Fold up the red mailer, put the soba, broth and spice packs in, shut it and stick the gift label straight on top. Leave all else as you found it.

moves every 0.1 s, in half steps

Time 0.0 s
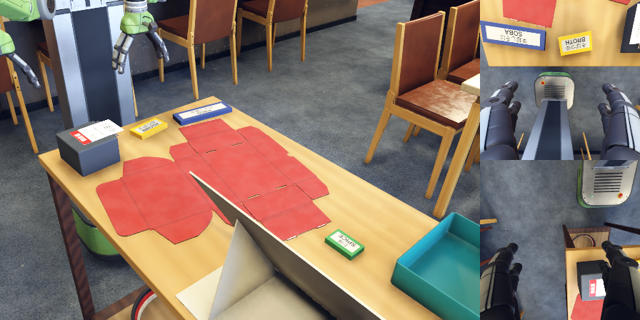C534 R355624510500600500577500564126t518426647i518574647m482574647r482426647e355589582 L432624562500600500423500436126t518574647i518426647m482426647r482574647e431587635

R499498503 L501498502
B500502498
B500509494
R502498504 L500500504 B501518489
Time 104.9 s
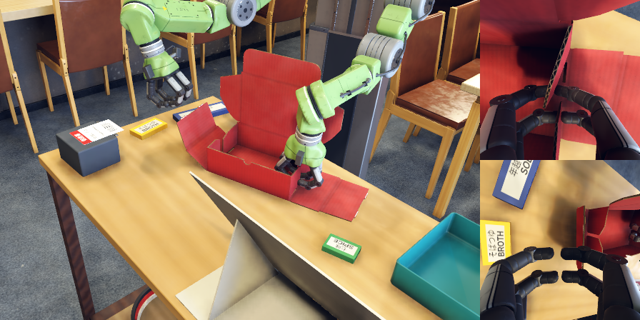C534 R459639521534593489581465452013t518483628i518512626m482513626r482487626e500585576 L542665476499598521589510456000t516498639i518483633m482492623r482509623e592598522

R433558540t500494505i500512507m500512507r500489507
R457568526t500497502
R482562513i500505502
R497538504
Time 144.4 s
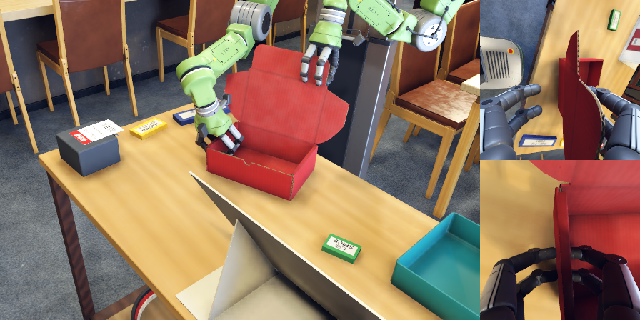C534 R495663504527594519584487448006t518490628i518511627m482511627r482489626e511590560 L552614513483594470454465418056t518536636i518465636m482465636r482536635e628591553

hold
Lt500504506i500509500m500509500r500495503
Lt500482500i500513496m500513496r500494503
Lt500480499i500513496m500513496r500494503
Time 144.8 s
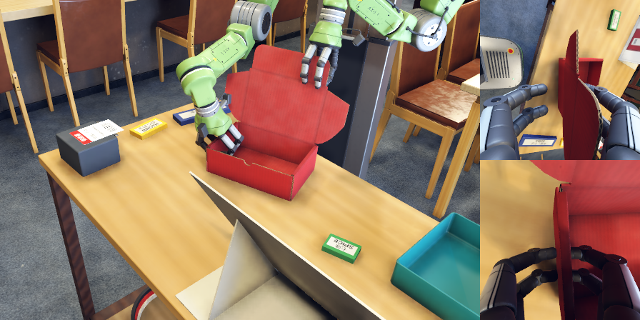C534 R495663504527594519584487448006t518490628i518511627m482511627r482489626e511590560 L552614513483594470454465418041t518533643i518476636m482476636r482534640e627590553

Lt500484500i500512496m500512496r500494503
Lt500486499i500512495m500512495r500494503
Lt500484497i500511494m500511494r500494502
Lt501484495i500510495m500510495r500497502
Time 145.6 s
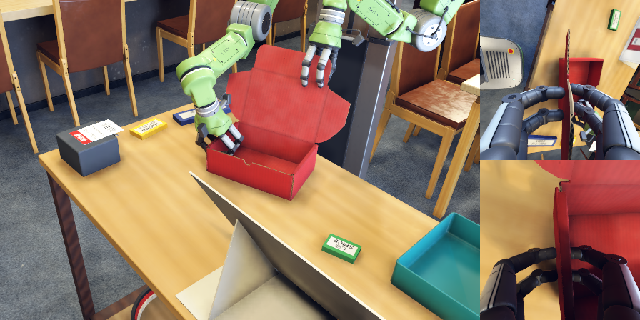C534 R495663504527594519585487448006t518489628i518511627m482511627r482489626e511590560 L552615513483594470454465418005t519521640i518500626m482500626r482528646e627591553

Lt499510499i500508497m500508497
Lt500507499i500508496m500508496
Lt500498499i500508496m500508496
Lt500488497i500508496m500508496
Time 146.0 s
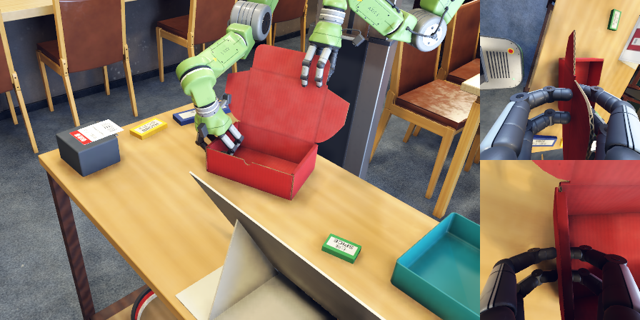C534 R495663504527594519585487448006t518489628i518511627m482511627r482489626e511590560 L552614513483594470454465418002t519528639i518509622m482509622r482529646e627590553

Lt500489497i500507495m500507495r500500501
Li500507495m500507495
Li500507494m500507494
hold
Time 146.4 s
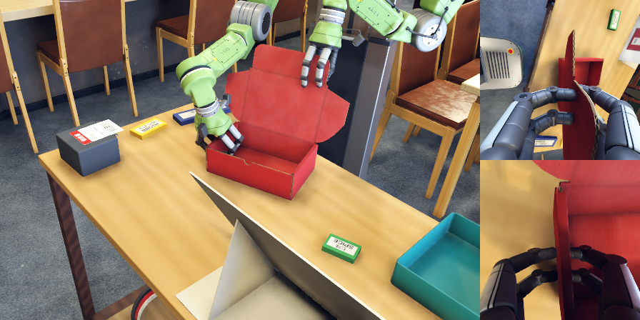C534 R495663504527594519585487448006t518489628i518511627m482511627r482489626e511590560 L552615513483594470454465418000t519526639i518512621m482512621r482530647e627591553

Li500506495m500505495
Lt500490496i500505496m500504496
Lm500504497
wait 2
L508506516507498496500
L517516534513498494500
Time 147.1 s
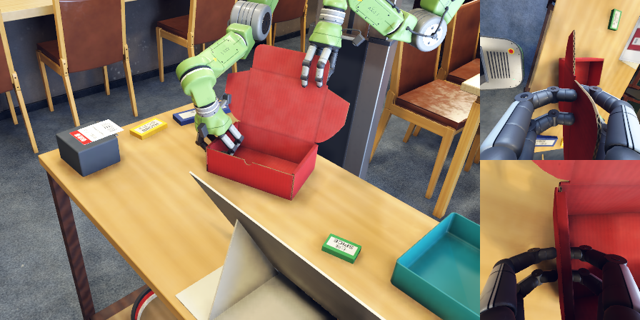C534 R495663504527594519585487448006t518489628i518511627m482511627r482490626e511590560 L552615514484594471454467418000t519527639i518513621m482513620r482530647e628590553

L526530548519500489500
L530542557526500485500
L528558553533500481500r500495499
L524570544537500480500r500490498
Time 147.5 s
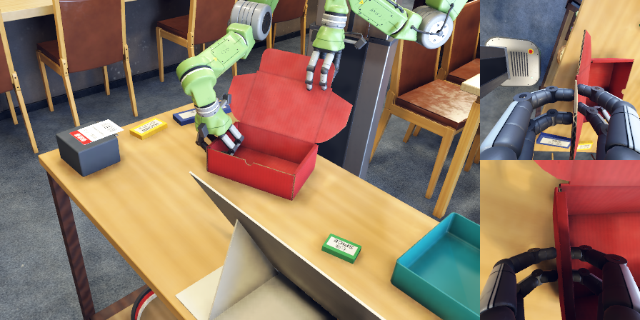C534 R495663503526595519585487449006t518489628i518511627m482511627r482490626e511590559 L558621525492599486452484414004t519530639i518510622m482511622r482535647e631589554

L519580533535500481500r500487497
L513582522531500482500t500489496i500509491m500508492r500487498
L506582513525500483500t500496499i500511489m500510489r500488499
L500574504522500485500i500512487
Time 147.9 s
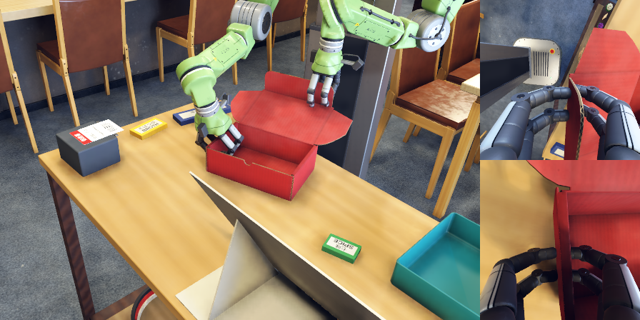C534 R494663504526595519585487448006t518490628i518511627m482511627r482489626e510590560 L562637532502600506452506413000t519523637i518508626m482508626r482533645e630592555

L497546499
Lt500495498i500508492m500507493r500493500
L499506498i500504496m500503497r500499501
Lt500494497i500503498m500502499r500503502
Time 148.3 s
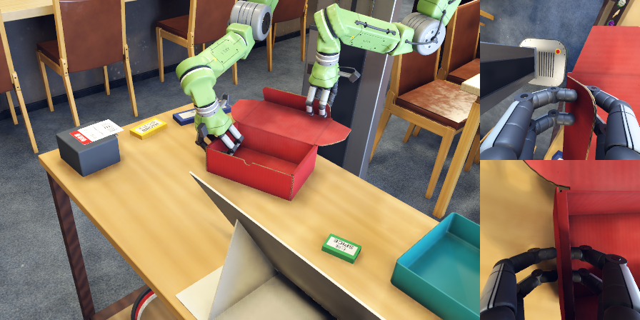C534 R494663504526595519584487448006t518490628i518511627m482511627r482489626e511590560 L562642532505599511452512413000t519525639i518513620m482513619r482528645e628594555

L499498498499500498500t500496498i500502499m500501500
L500474500488500503500t500498499i500501499r500501500
L500448500477500511500t500501500i500500499m500500499r500500501
L500430491473500513500i500499501m500499501r500500501
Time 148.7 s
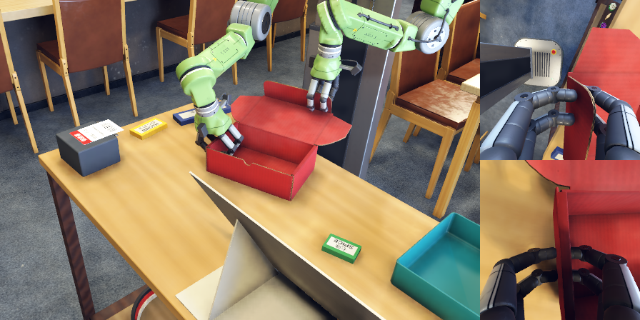C534 R494663504527594519584487448006t518490628i518511627m482511627r482489626e511590560 L562637532501600503452503413000t519526639i518513620m482513619r482529646e632593555

L502424477477500511500t500502499i500497501m500497501r500501501
L510432457484500508500t500502499i500497501m500497501r500502501
L520442441487500506500t500504497i500490503m500490503r500508501
L526450434493498504500t500504496i500477507m500477507r500519501
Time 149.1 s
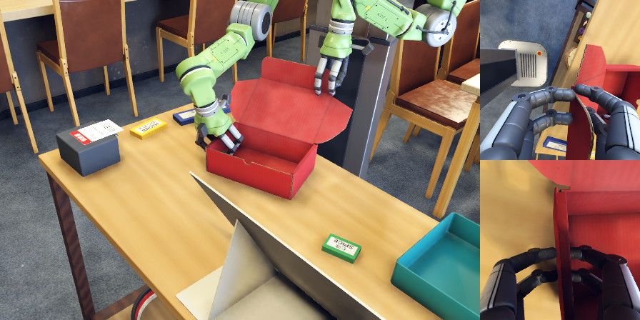C534 R494663504527594519584487448005t518489628i518511627m482511627r482489626e511590560 L564622524494599490452488413004t519529638i518509621m482509621r482531647e635588557

L529456432496496502500t500505495i500466509m500466509r500526501e477484522
L527462438497496499500t500507500i500466513m500466513r500528500e471488514
Re500502500 L522468449497496499500t500509507i500468517m500467518r500526499e475484508
L512482470t500510512i500480514m500480515r500518498
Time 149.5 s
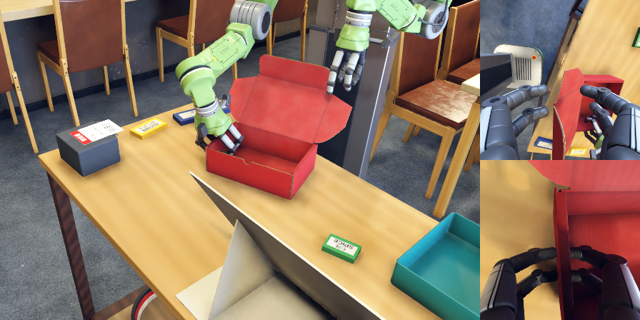C534 R494663504527594519584487448005t518489628i518511627m482511627r482489626e510590560 L570614511493599488455486412051t519538637i518471637m482471637r482563648e630584561

Li500488509m500488509r500509499
Lt500502505i500493504m500494504r500501499
L500500500m500496502r500498500
Lr500496500
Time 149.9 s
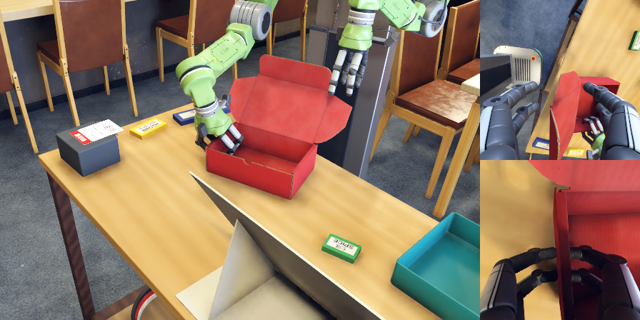C534 R494663504527594519584487448005t518489628i518511627m482511627r482489626e511590560 L571613509493599488455486412071t519543647i518457646m482457646r482570647e629583561

R504512507t500506496i500490495m500491495r500509496 L495500485502496499500r500496499
R504508507t500501500i500498500m500499500r500501500 L483500452505490497500t500501500r500496500
R504504507t500499500i500501500m500501500r500499500 L471504418508484498500r500496500
R503498505t500498500 L468508398508480498500r500496500
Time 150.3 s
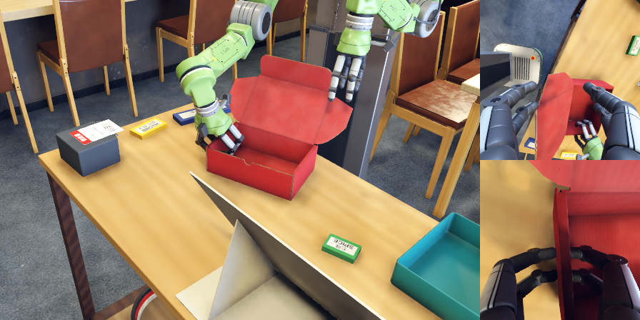C534 R495663504527594520585487448007t517489629i518512628m482512627r482489626e511590560 L568614500495600491461490409072t519544647i518456646m482456647r482566647e621583555

R500494504t500497500i500502500m500502500r500498500 L473518386508476498500r500496500
Rt500497500i500502500m500502500r500497500 L484534385507476496500r500496500
R501492502t500491501i500509501m500510502r500490502 L496548391505478497500r500496500e449510418
R501488502t501486502i500515502m500515503r500484503 L506558395504478498500r500495500e461514425
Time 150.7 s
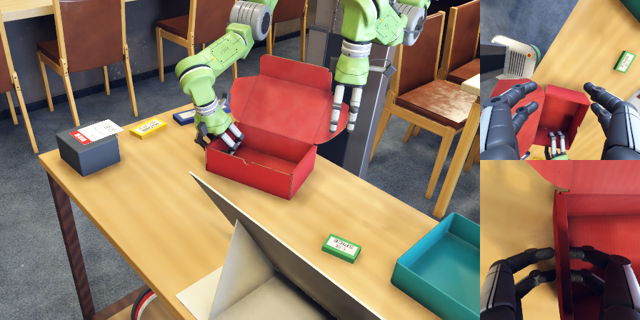C534 R495662504527594520584486448012t517485629i518514628m482514627r482486626e511590561 L564619479499600498474497403072t519544647i518456646m482456647r482561647e606583537

R503470501t501483504i500519506m500519508r500481509 L524564408502478499500r500495500
R502442504t501484508i500517509m500516509r500483511 L545570429500482500500r500495500
R497414504499496503500m500511507r500489507 L556566450498486501500r500495500
R491396509494488505500i500506504r500495503 L551554468496488502500r500495500
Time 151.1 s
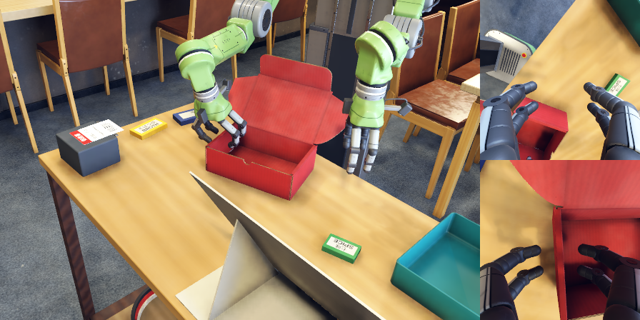C534 R494650504526595519585487449056t519464637i518536637m482535637r482464638e512588562 L571635459500600501489501401072t519544647i518456646m482456647r482554647e604588527

R479404512487476511500t500499501 L537536484496492500500r500495500
R467438519480460519500 L518518496r500496500
R456472524477450520500 Lr500496500
R449490527477446520500 Lr500495500
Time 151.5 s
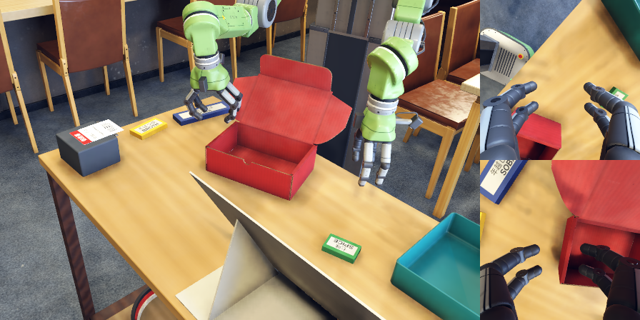C534 R487636507511599510596492475058t519463638i518538638m482537638r482463638e515584570 L576640457500600500493500400072t519544647i518456646m482456647r482549647e605590527

R444498527481442516500t500499500 L498500501500500500500r500495500
R442506531486438512500e501502535 Le498502496
R439512534492438506500 L501498502
R440514536496438502500
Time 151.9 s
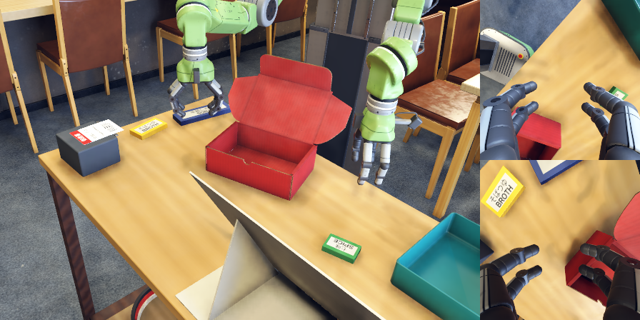C534 R474637513501600500598499520059t519462638i518538638m482537638r482463638e515585577 L576640457500600500493500400072t519544647i518456646m482456647r482545647e605591527

R442514535498438501500
R445512534499444503500
R459510525499456503500
R480504514501478502500
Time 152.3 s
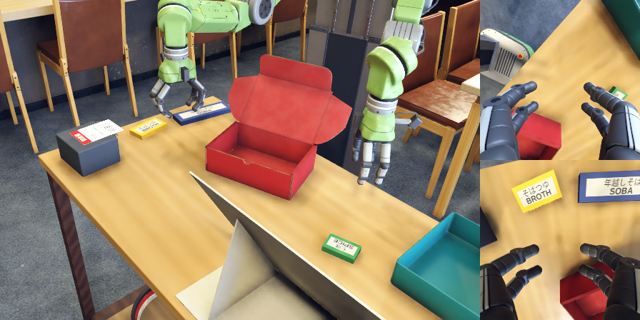C534 R463640520500600500582500557059t519462638i518538638m482537638r482463638e512585579 L576640457500600500493500400072t519544647i518456646m482456647r482545647e605591527

hold
hold
hold
hold
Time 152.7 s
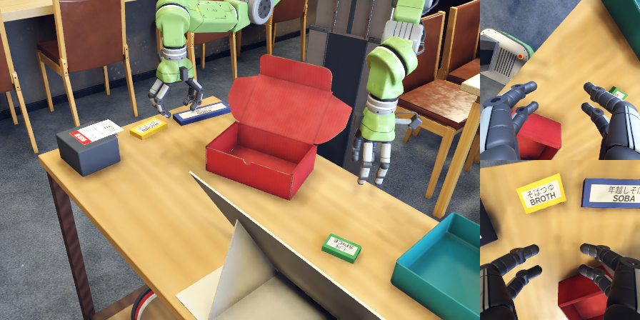C534 R462640520500600500581500559059t519462638i518538638m482537638r482463638e512584579 L576640457500600500493500400072t519544647i518456646m482456647r482545647e605591527

hold
L502498504
hold
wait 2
B499501496
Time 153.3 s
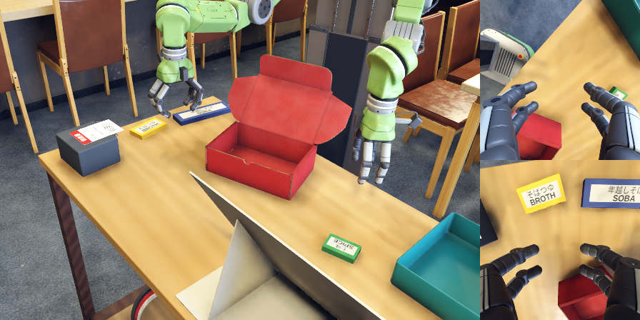C534 R462640520500600500581500559059t519462638i518538638m482537638r482463638e512584579 L576640457500600500493500400072t519544647i518456646m482456647r482545647e605591527

B496503484
B493507467
B489511452
B487514441
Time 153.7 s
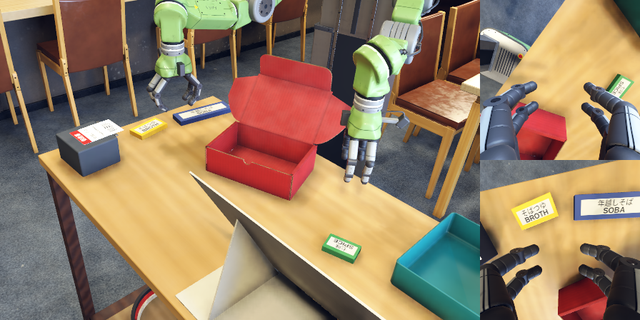C534 R460641532500600500586500551059t519462638i518538638m482537638r482463638e515584586 L568640459500600500484500401072t519544647i518456646m482456647r482545647e603591527

B486515437
B486514440
B488512449
B492509462
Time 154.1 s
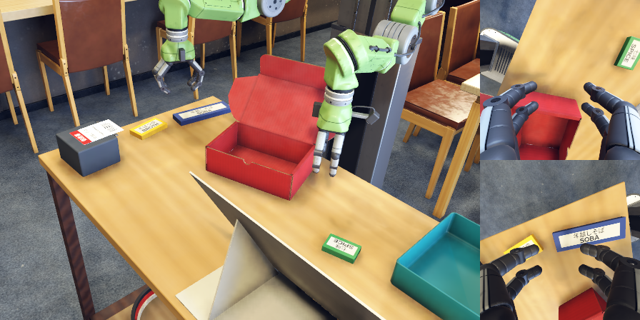C534 R460640554500600500593500537059t519462638i518538638m482537638r482463638e523585600 L555640465500600500469500405072t519544647i518456646m482456647r482545647e600591525

B496504480
hold
hold
hold
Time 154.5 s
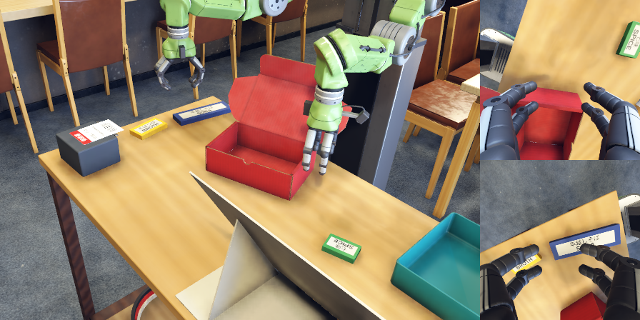C534 R460641560500600500595500532059t519462638i518538638m482537638r482463638e525584602 L550640467500600500464500407072t519544647i518456646m482456647r482545647e599591525

hold
hold
hold
hold
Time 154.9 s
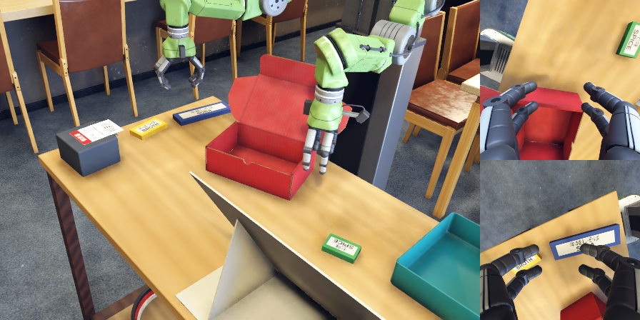C534 R460640560500600500595500532059t519462638i518538638m482537638r482463638e525584602 L550640467500600500464500407072t519544647i518456646m482456647r482545647e599591525

hold
hold
Rt500497502i500503502m500503502r500497502
Rt500487507i500513507m500513507r500487507
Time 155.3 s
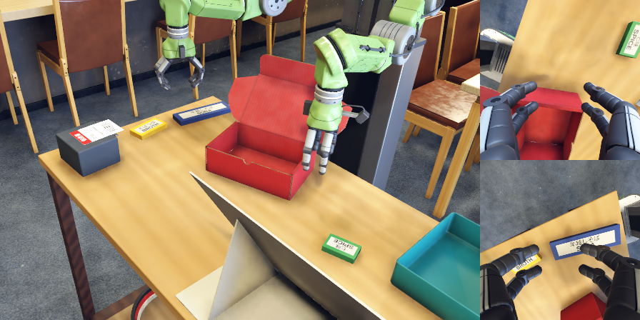C534 R460640560500600500595500532061t519462638i518538638m482538638r482462638e525584602 L550640467500600500464500407072t519544647i518456646m482456647r482545647e599591525

Rt500478509i500524509m500524509r500476509
Rt500471506i500530506m500530506r500470506
Rt500481503i500519503m500520503r500480503
Ri500512500m500513500r500487500
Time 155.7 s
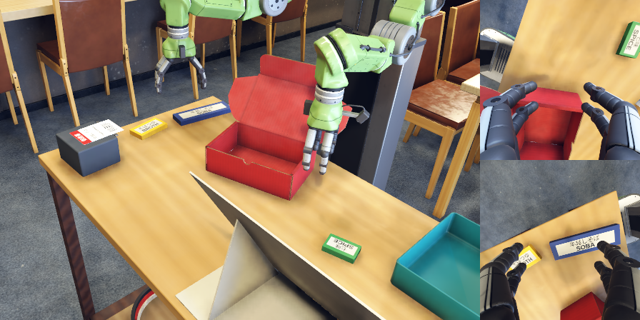C534 R460640560500600500595500532122t519431647i518569647m482569647r482431647e525584602 L550640467500600500464500407072t519544647i518456646m482456647r482545647e599591525

Rt500495499
hold
hold
Li500499500m500499500
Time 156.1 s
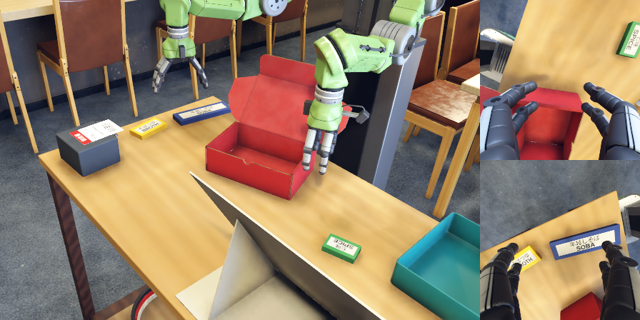C534 R460640560500600500595500532126t519427646i518574647m482575647r482426647e525584602 L550640467500600500464500407072t519544647i518456646m482456647r482545647e599591525

Lt500506501i500494501m500494501r500506501
Lt500514502i500483502m500484502r500516502
Lt500524501i500475501m500477501r500524501
Lt500520499i500477499m500477498r500523498
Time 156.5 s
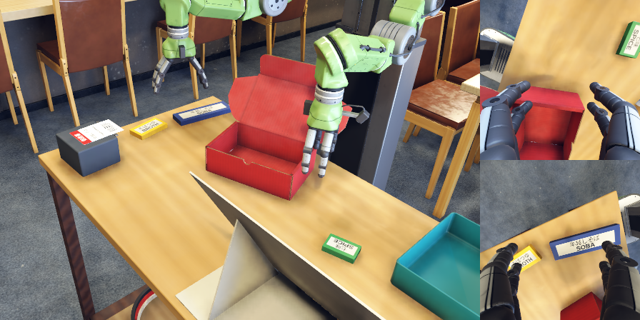C534 R460640560500600500595500532126t519426646i518574647m482575647r482426647e525584602 L550640467500600500464500407094t519555649i518445648m482445649r482555649e599591525

Lt500512499m500485498r500514498
Lt500508498
hold
hold
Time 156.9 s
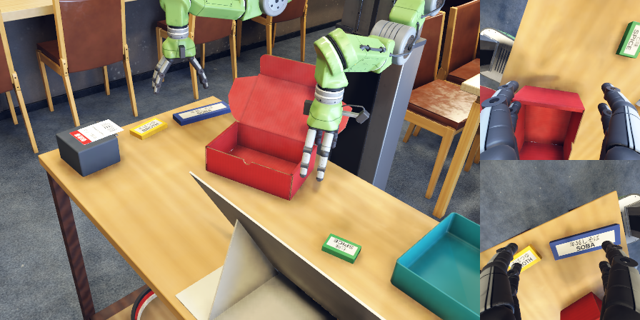C534 R460640560500600500595500532126t519426646i518574647m482575647r482426647e525584602 L550640467500600500464500407126t519574647i518427647m482426647r482574647e599591525

R510496502500474500500t500505501i500496500m500496500r500504500 Lt499500500
R518494505500448500500t500511501i500491500m500490500r500510500 Lt500499500i500499500
R522494505500440500500t500513500i500489499m500489499r500511499 Lt500499500
R522494505500438500500t500509499i500490499m500490499r500510499
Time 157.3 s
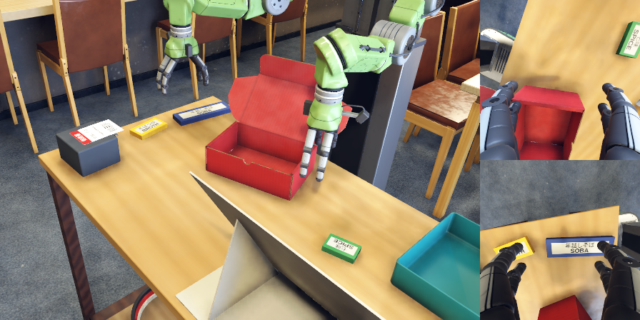C534 R463640561500600500581500559112t519437647i518565647m482565647r482435647e527584603 L550640467500600500464500407126t519574646i518426647m482426647r482574647e599591525

R521494503500438500500t500506499i500489499m500490499r500510499
R521494503500438500500t500504500i500488500m500488500r500511500
R521494503500440500500t500505500i500488500m500488500r500512500
R521494506500440500500t500506500i500494500m500495500r500505500
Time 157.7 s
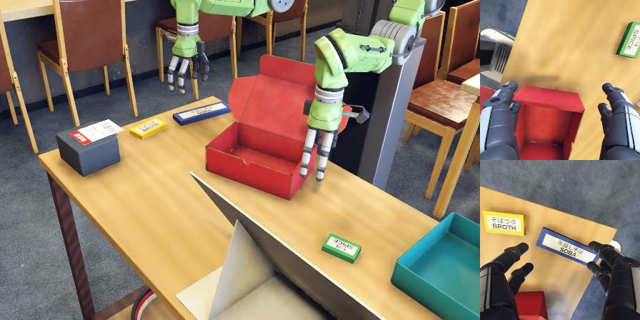C534 R467638561500600500546500589091t519444647i518551646m482552647r482448647e531582605 L550640467500600500464500407126t519574646i518426647m482426647r482574647e599591525

R521496506500438500500t500507500i500496500m500495500r500505500
R521496503499438498500t500503500m500498500r500501500
R521496503499438498500t500503501i500487500m500487500r500513500
R521498503500440500500t500499500i500499500m500499500r500502500
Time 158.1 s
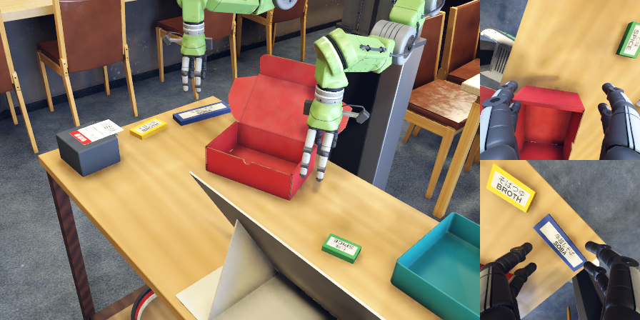C534 R471638562500600500502500600080t519449647i518545646m482546647r482453647e534580607 L550640467500600500464500407126t519574646i518426647m482426647r482574647e599591525

R522502505500440500500t500502500i500500501m500499500r500501500e512500507
R521504506500438500500t500503500i500505500m500505500r500495500e512504507
R520516504500440500500t500503500i500503500r500497500
R518530505500446500500
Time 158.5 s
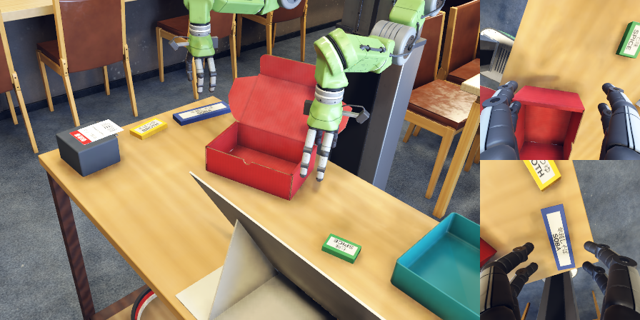C534 R476639562500600500458500591078t519452647i518546647m482546647r482454647e537581609 L550640467500600500464500407126t519574646i518426647m482426647r482574647e599591525

R512544503500468500500
R505550502500490500500
R501532502
R501512502500500500500
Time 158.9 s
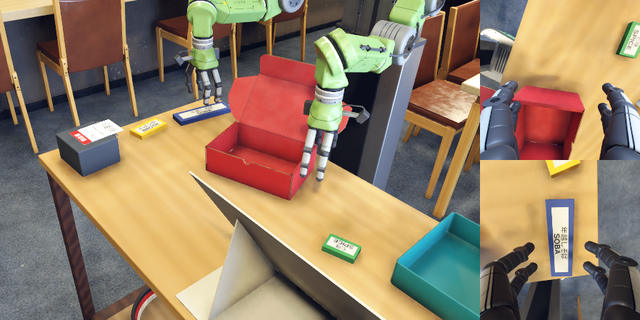C534 R477648563500600500445500584078t519453647i518547647m482547647r482453647e538584609 L550640467500600500464500407126t519574646i518426647m482426647r482574647e599591525

hold
hold
R499520503t500503500i500497500m500497500r500503500
R497544504i500496500m500496500r500504500
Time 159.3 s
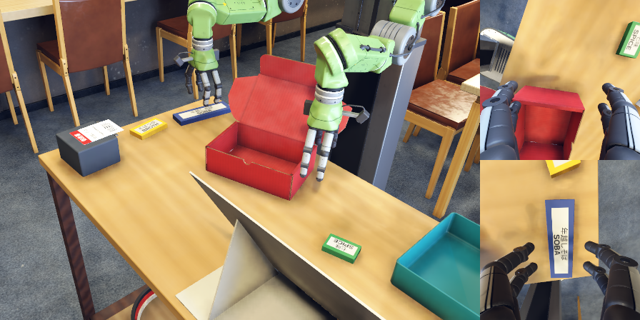C534 R477650563500600500445500583077t519453647i518546647m482546647r482453647e538584609 L550640467500600500464500407126t519574646i518426647m482426647r482574647e599591525

R498556505t500511499i500484499m500484499r500516499
R500552504t500500499i500499500m500499500r500501500
R501542502t499500500i500502500m500502500r500498500
R503528501t500497500
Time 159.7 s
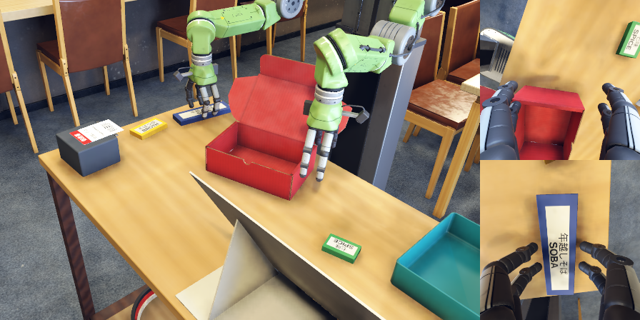C534 R476661563501600500445500583067t518457646i518541647m482541647r482459647e537588609 L550640467500600500464500407126t519574646i518426647m482426647r482574647e599591525

R504514503r500498500
R501504502
hold
hold
Rt500503500i500497500m500497500r500503500
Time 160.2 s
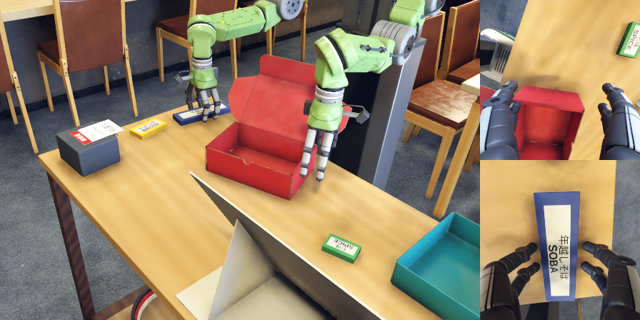C534 R476663563500600500445500583070t519457646i518543647m482543647r482457647e537589609 L550640467500600500464500407126t519574646i518426647m482426647r482574647e599591525

Rt500509500i500492500m500492500r500508500
Rt500512500i500488500m500488500r500512500
Rt500507500i500492500m500492500r500507500
Ri500495499m500495499r500505499
Rt500506499i500489498m500489498r500511498
Rt500512497i500481495m500481495r500519495
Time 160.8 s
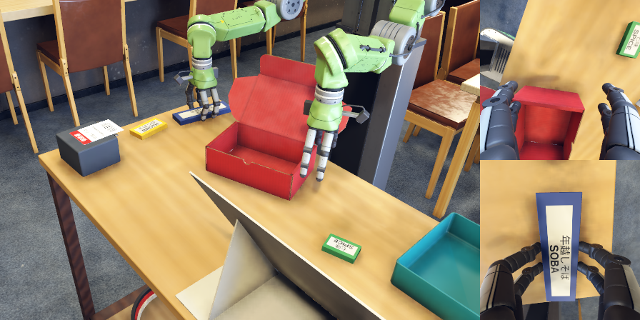C534 R476663563500600500445500583051t519467646i518534646m482533646r482466646e537589609 L550640467500600500464500407126t519574646i518426647m482426647r482574647e599591525

Ri500482496m500482496r500518496
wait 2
R503472501 L503498496500498500500
R502442499 L504496489500496500500
R499412498 L506496484500496500500
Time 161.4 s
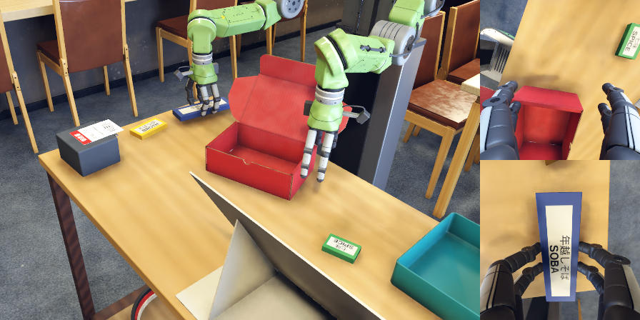C534 R477658563500600500445500583051t519467646i518534646m482533646r482467646e538587609 L550640466500600500465500406126t519574646i518426647m482426647r482574647e599591524

R496394493500502500500 L506496481500494500500
R481398467500512500500 L506496479500494500500
R466418434500520500500 L506494477498494501500
R450450407502528499500 L506496475498492501500
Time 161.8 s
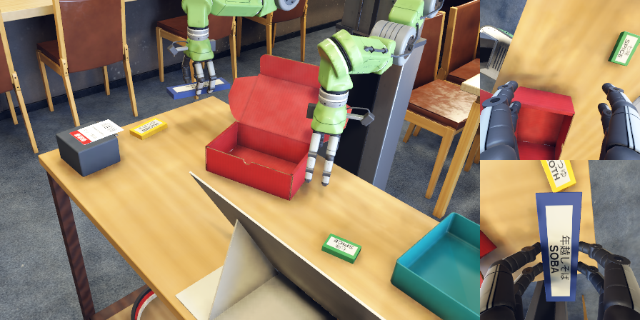C534 R473638556500600500452500587051t519467646i518534646m482533646r482467646e533581605 L552639461500600500469500405126t519574646i518426647m482426647r482574647e597590522

R443480392501532497500 L506494471500492500500
R443494388500534500500 L507494468500490500500
R454496389498536501500 L508494467500490500500
R496496393497540504500 L510492466500490500500
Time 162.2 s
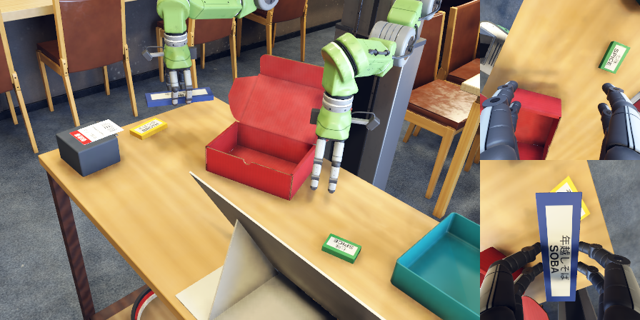C534 R461637532501600502475499597051t519467646i518534646m482533646r482467646e516576586 L553638454500600500476500403126t519574646i518426647m482426647r482574647e596589517

R545496400497542504500 L512490465500490500500
R584500417497540504500 L512492465498488501500
R607500432496536502500 L511492468498490501500
R616504441498534501500 L509492469498490501500
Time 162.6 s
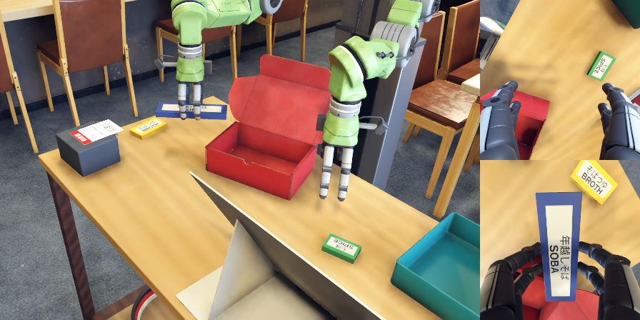C534 R476637513500600501504499600051t519467646i518534646m482533646r482467646e520577577 L555637446500600500484500401126t519574646i518426647m482426647r482574647e594587511

R612502443498534501500e543506479 L506492472500490500500
R610504442499534498500 L504494476500492500500
R610504442499534498500 L505494478498494501500
R607502445499532498500 L506496479498494501500
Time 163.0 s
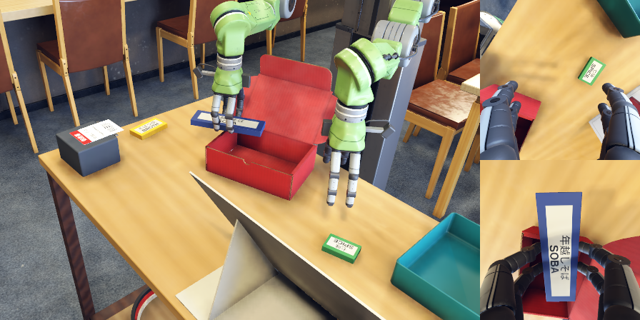C534 R500638500500600501529499596051t519467646i518534646m482533646r482467646e530578571 L556636440500600500490500401126t519574646i518426647m482426647r482574647e593585507

R600500449497530499500 L505494482500494500500
R583500460497524499500 L505494487500494500500
R563500469499518498500 L504494489
R533498486499510498500
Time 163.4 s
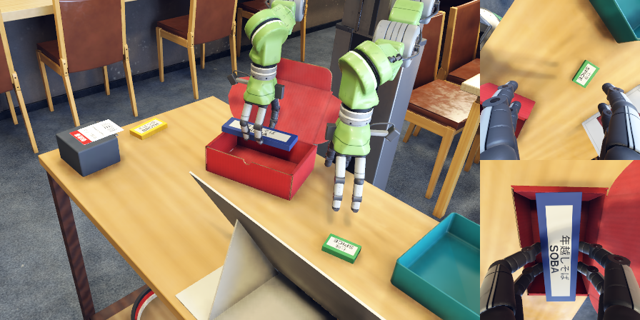C534 R518639491500600501546499589051t519467646i518534646m482533646r482467646e536578566 L557636436500600501494501400126t519574646i518426647m482426647r482574647e593584504

R510496497
hold
L499496503
R500498504
